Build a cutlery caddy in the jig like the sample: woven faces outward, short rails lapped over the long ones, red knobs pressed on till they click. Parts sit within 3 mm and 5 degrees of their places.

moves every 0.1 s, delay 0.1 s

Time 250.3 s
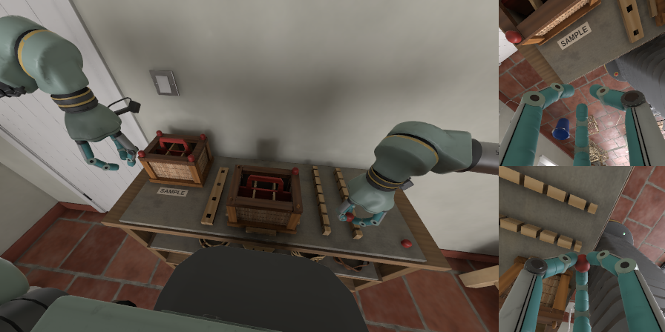C545 R566603305500600500470500404016t500485646i514508646m486508646e630538276 L417574328500600500599500487026t500521647i518489647m482490647e367532280

R439470508
R441474507
R449483506
R459494505
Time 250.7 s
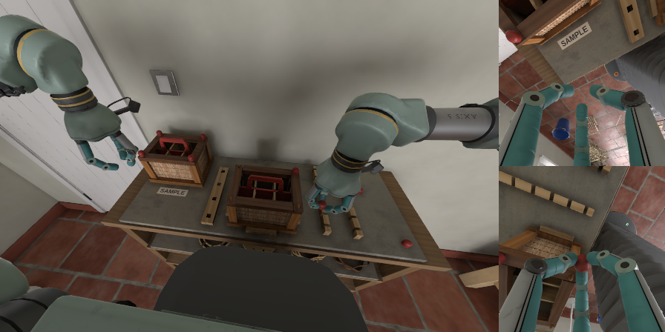C545 R545593308500600500470500404016t500485646i514508646m486508646e614530292 L417574328500600500599500487026t500521647i518489647m482490647e368532280

R475505503
R488510501
R497509499
hold
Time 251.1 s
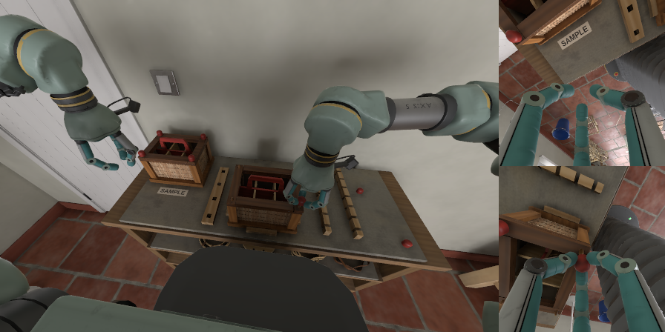C545 R534593310500600499470500404016t500485646i514508646m486508646e604530300 L417574328500600500599500487026t500521647i518489647m482490647e368532280

hold
hold
R500499499
hold
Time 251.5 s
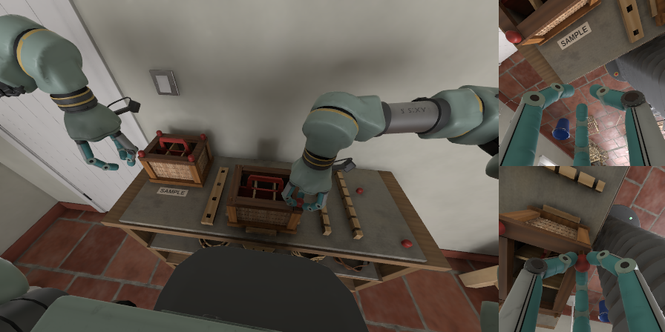C545 R534594310500600500470500404016t500485646i514508646m486508646e603531300 L417574328500600500599500487026t500521647i518489647m482490647e367532280

R501500500
R502501500
R502503500
R501505499
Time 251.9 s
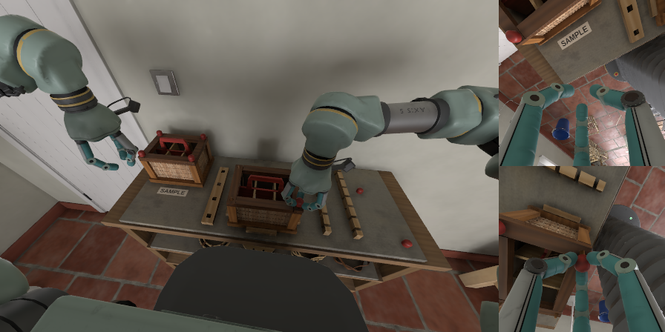C545 R534594310500600500470500404016t500485646i514508646m486508646e604531300 L417574328500600500599500487026t500521647i518489647m482490647e368532280

R501506498
R501506498i487492493
R501505499
R501505499
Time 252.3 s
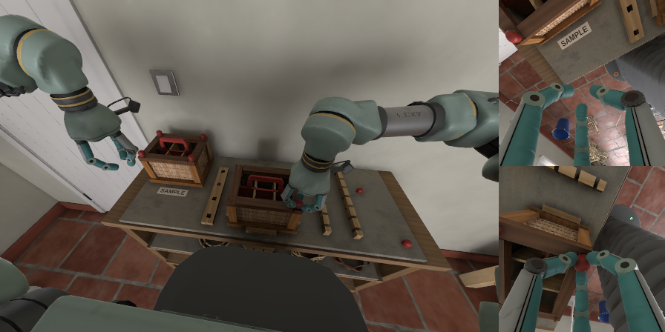C545 R534597310500600500470500404016t500484646i514508646m486508646e604532300 L417574328500600500599500487026t500521647i518489647m482490647e368532280

hold
hold
hold
hold
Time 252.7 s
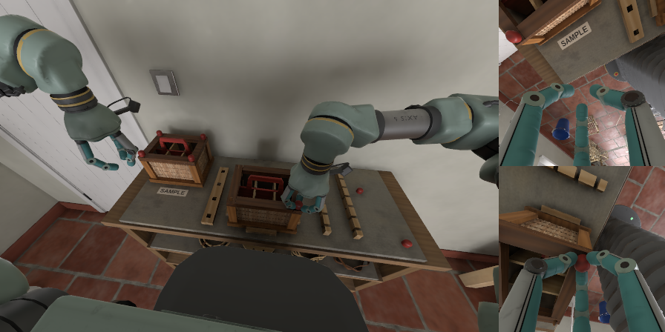C545 R534598310500600500470500404016t500484646i514508646m486508646e604533301 L417574328500600500599500487026t500521647i518489647m482490647e368532280

hold
hold
R501500498
hold
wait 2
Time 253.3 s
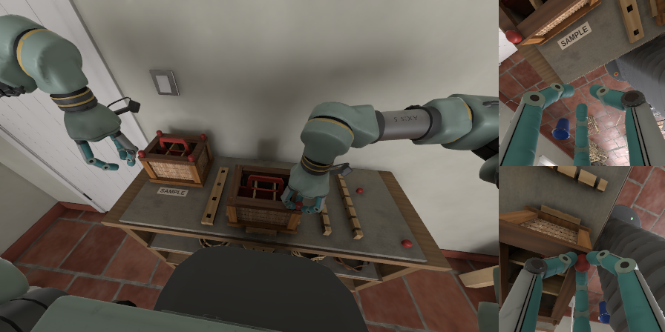C545 R534598310500600500470500404016t500484646i514508646m486508646e604533301 L417574328500600500599500487026t500521647i518489647m482490647e368532280

R501499499t500506498i493496497m506496497
Rt500499500i499500500m501500500
Rt500498500i501501500m499501500
Rt500497500i502501500m498501500
Rt500497500i503502500m497502500
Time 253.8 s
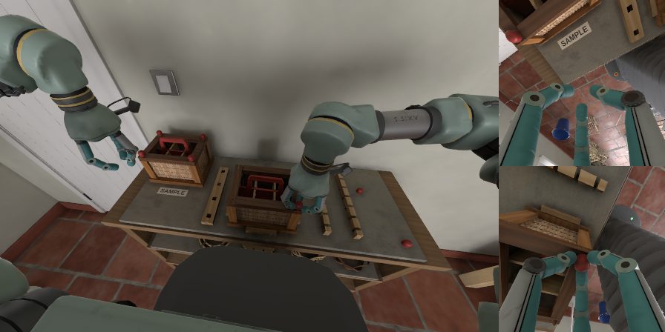C545 R534598310500600500470500404020t500482647i515509647m484509647e604533301 L417574328500600500599500487026t500521647i518489647m482490647e368532280

Rt500493500i506504500m494504500
Rm495503500
hold
hold
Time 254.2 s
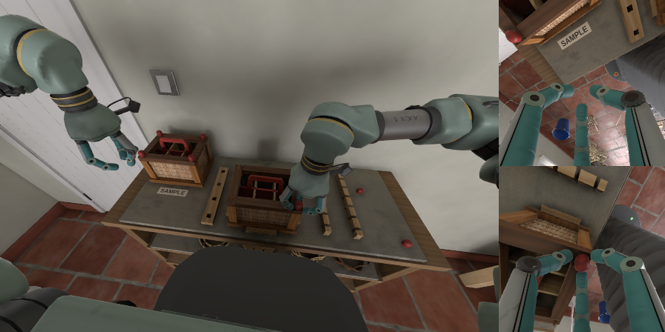C545 R534598310500600500470500404032t500476647i521512647m479512646e604533301 L417574328500600500599500487026t500521647i518489647m482490647e368532280

hold
R501496499
R501490498
R501485498
R501484498
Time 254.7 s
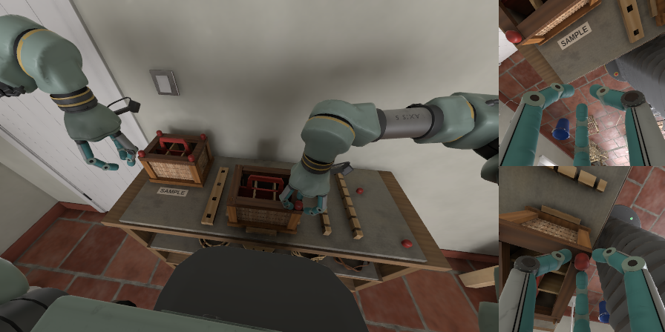C545 R534597310500600500470500404034t500475647i522513647m479512646e604533300 L417574328500600500599500487026t500521647i518489647m482490647e368532280

R501487499
hold
R501496499
hold
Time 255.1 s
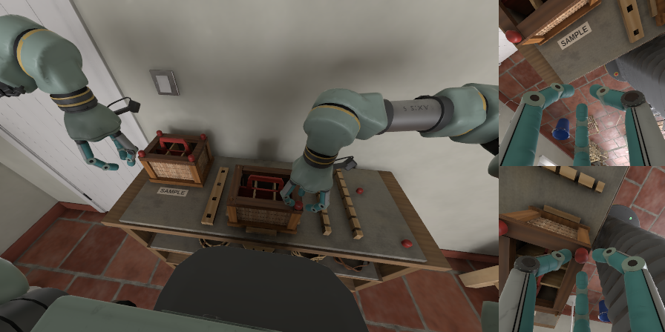C545 R534593310500600500470500404034t500475647i522513647m479512646e604530300 L417574328500600500599500487026t500521647i518489647m482490647e368532280

hold
Rt500505500i495497500m504498500
hold
Rt500505500i495497500m504498500
Rt500505500i495497500m504497500
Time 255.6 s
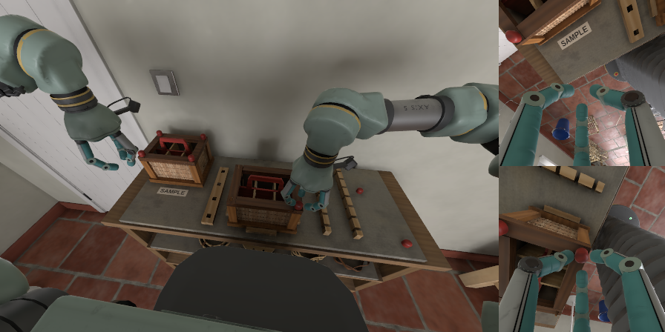C545 R534593310500600500470500404026t500479647i518511647m481511647e604530300 L417574328500600500599500487026t500521647i518489647m482490647e368532280

Rt500505500i495497500m504497500
Rt500505500i495497500m504497500
Rt500505500i494497499m504498500
Rt500505500i494497499m505498500
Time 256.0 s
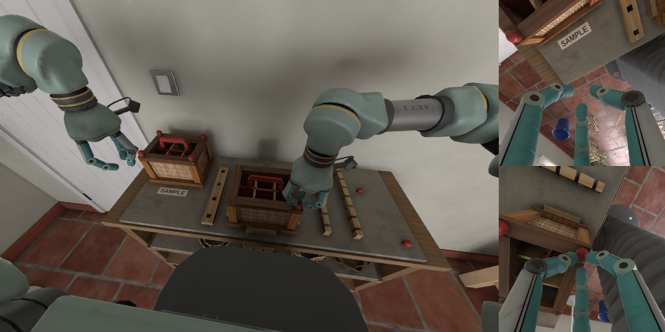C545 R534593310500600500470500404015t500485647i513507647m486508647e604530300 L417574328500600500599500487026t500521647i518489647m482490647e368532280

Rt500505500i495497500m505498500
Rt500505500i496497500m505497500
Rt500505500i496497500m505497500
Rt500505500i496497500m505497500
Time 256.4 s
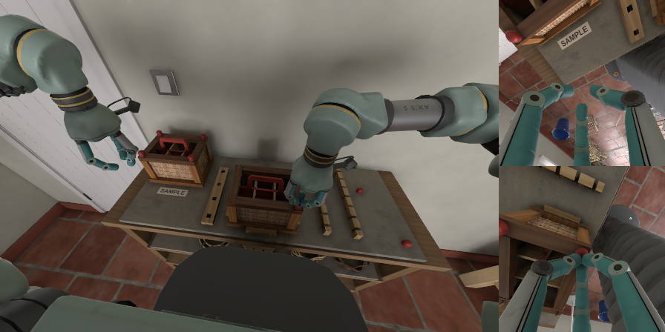C545 R534593310500600500470500404003t500491647i507504647m491506647e604530300 L417574328500600500599500487026t500521647i518489647m482490647e368532280

R500500499t500505500m505497500
R500502499t500504498i495497497m505497497
R499504499t500506497i492496496m507496496
R500507499i493496496m506497496
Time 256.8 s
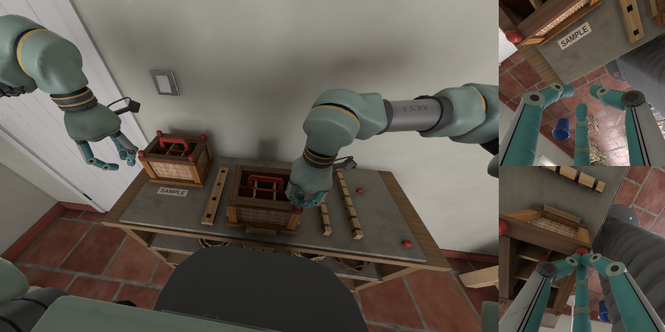C545 R534593310500600500470500404000t500493648i506504648m493504648e604530300 L417574328500600500599500487026t500521647i518489647m482490647e368532280

R500509499t500506497i493496496m507496496
R501512499t500509496i489494494m509494495
R501513499m510494495
Rt500510495i488493494m511494494
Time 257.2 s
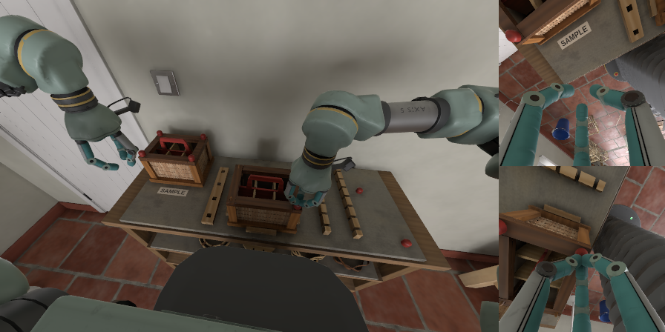C545 R534594311500600500470500405000t500493647i506503647m493504647e603531301 L417574328500600500599500487026t500521647i518489647m482490647e368532281

R501512499t500511495i487493493m512493493
R501509500t500512494i486492492m513492492
R501506499i485491491m514492491
R501503499t500513493i484491490m515491490
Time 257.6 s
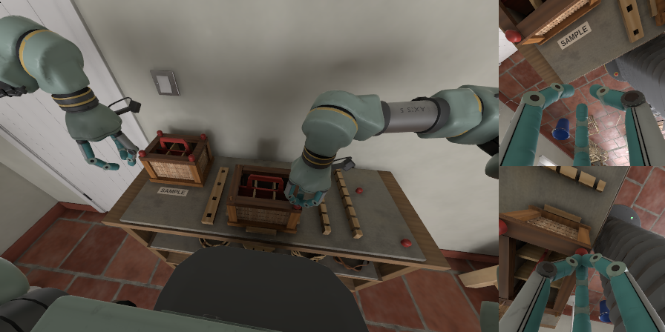C545 R534594311500600500470500405000t500493647i506504647m494504647e603531301 L417574328500600500599500487026t500521647i518489647m482490647e368532281

R501502499t500514493i483490490m516491490
R501502498500500500500t500514492i482489488m517490489
Rt500515492i481489488
Rt500516491i480488486m518489487
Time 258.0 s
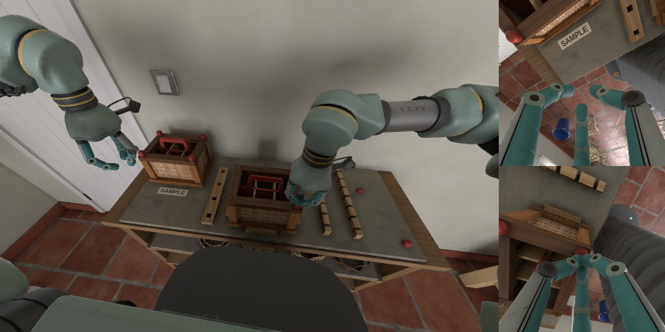C545 R534594310500600500470500405000t500494647i506504647m494504647e603530300 L417574328500600500599500487026t500521647i518489647m482490647e368532280

Ri479488485m519488486
Rt500517490i478487485m520488486
R501499499t500514492i482489487m517489488
R501492499t500501496i495497494m504497495
R504486501t500486499i511506499m489506499
R511482504t500483499i516509500m484509500
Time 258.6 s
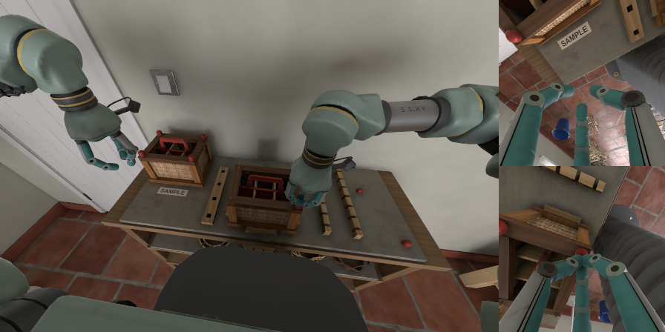C545 R534593310500600500470500405000t500494647i506504647m494504647e603530300 L417574328500600500599500487026t500521647i518489647m482490647e368532280

R523488509t500483501i515509501
R537501515
R548513521
R554522524t500499500
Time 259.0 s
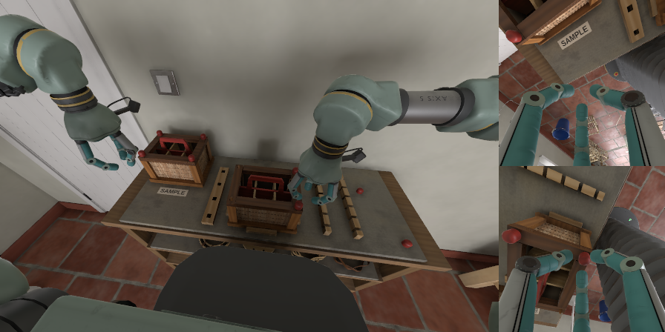C545 R540589313500600500470500405032t500476646i520512646m480512646e609528296 L417574328500600500599500487026t500521647i518489647m482490647e368532280

R555525525
R555526525
R554526525
R554526525
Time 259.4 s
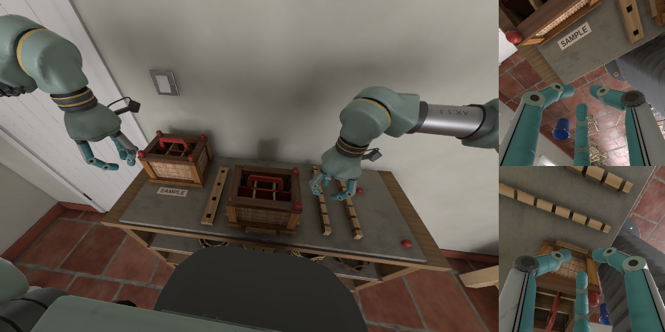C545 R558598322499600500470499405035t500475647i522513646m478513647e619533287 L417574328500600500599500487026t500521647i518489647m482490647e367532280

R554527525
R555527525
R555526525
R555526525
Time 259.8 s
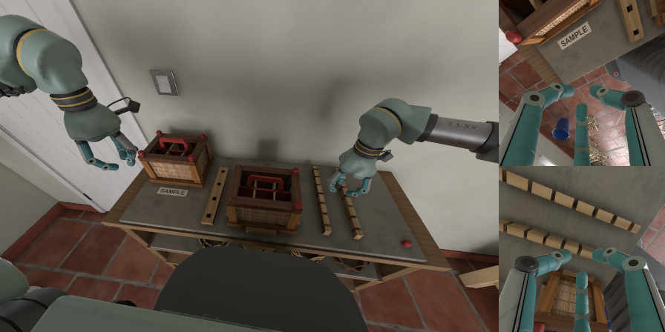C545 R576607331499600500470499405035t500475647i522513647m478513647e626539281 L417574328500600500599500487026t500521647i518489647m482490647e367532280

R554526525
R554526525
R551524524
R545521521
